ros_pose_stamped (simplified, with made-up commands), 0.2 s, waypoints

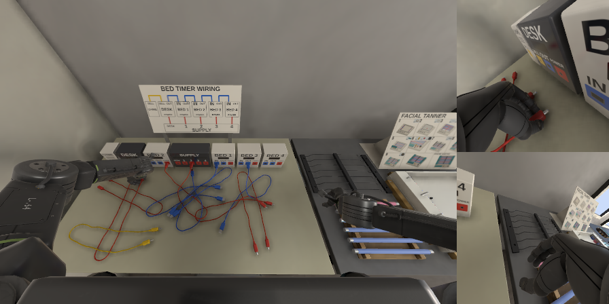R 359 -380 133, 10 10 -99, 71 -71 0, 27, tips 13 19 104, 17 59 105, 3 59 105, -11 59 102, -23 62 91. L 526 445 13, 14 -1 -99, -6 -100 0, 8, tips 13 -29 104, 18 -50 105, 3 -50 105, -10 -46 103, -23 -46 92. Base. Head 0 50. Camera 130 -1 705, 64 0 -77, 0 -100 0
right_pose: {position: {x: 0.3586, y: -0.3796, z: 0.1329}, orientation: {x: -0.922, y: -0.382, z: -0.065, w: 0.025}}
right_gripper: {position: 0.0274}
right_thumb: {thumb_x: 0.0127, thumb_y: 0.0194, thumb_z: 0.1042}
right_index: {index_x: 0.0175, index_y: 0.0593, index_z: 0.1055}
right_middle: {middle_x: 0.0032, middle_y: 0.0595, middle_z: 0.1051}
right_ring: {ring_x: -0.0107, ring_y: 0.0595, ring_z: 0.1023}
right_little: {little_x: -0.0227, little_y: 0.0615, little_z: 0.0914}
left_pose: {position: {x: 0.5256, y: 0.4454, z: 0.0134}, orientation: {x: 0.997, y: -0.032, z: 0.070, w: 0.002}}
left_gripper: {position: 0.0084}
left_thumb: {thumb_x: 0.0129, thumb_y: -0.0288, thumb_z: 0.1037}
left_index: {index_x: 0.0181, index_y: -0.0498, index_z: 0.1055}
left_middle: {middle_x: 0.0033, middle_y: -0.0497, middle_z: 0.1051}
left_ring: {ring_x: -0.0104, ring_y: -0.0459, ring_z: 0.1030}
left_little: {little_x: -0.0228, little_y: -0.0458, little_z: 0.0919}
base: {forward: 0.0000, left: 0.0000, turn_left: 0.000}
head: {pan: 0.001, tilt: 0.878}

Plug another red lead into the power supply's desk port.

right_pose: {position: {x: 0.3587, y: -0.3794, z: 0.1330}, orientation: {x: -0.922, y: -0.382, z: -0.065, w: 0.025}}
right_gripper: {position: 0.0277}
right_thumb: {thumb_x: 0.0127, thumb_y: 0.0195, thumb_z: 0.1042}
right_index: {index_x: 0.0174, index_y: 0.0601, index_z: 0.1057}
right_middle: {middle_x: 0.0032, middle_y: 0.0596, middle_z: 0.1048}
right_ring: {ring_x: -0.0107, ring_y: 0.0592, ring_z: 0.1020}
right_little: {little_x: -0.0227, little_y: 0.0607, little_z: 0.0917}
left_pose: {position: {x: 0.5256, y: 0.4462, z: 0.0128}, orientation: {x: 0.997, y: -0.032, z: 0.070, w: 0.002}}
left_gripper: {position: 0.0000}
left_thumb: {thumb_x: 0.0158, thumb_y: -0.0555, thumb_z: 0.0909}
left_index: {index_x: 0.0168, index_y: -0.0327, index_z: 0.0984}
left_middle: {middle_x: 0.0034, middle_y: -0.0416, middle_z: 0.1020}
left_ring: {ring_x: -0.0099, ring_y: -0.0403, ring_z: 0.1003}
left_little: {little_x: -0.0236, little_y: -0.0456, little_z: 0.0919}
base: {forward: -0.0001, left: -0.0001, turn_left: 0.000}
head: {pan: 0.000, tilt: 0.878}
